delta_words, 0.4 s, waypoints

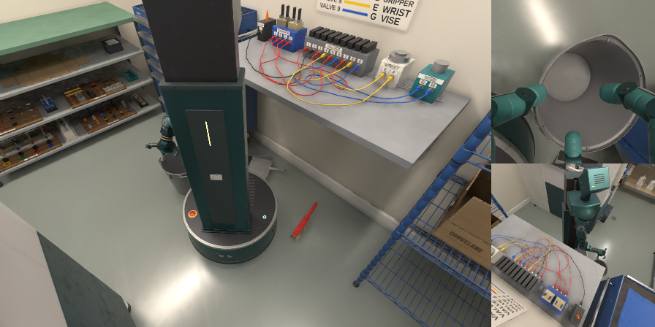R -482 988 1030, -22 94 26, 27 -20 94, 61, tips 0 -39 153, 34 19 152, -33 19 153. Base. Camera 1391, -2 72 69, 100 3 0

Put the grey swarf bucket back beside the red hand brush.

R right 1 down 98 near 2 open 1t500500500i500500500m501500500 B500500500
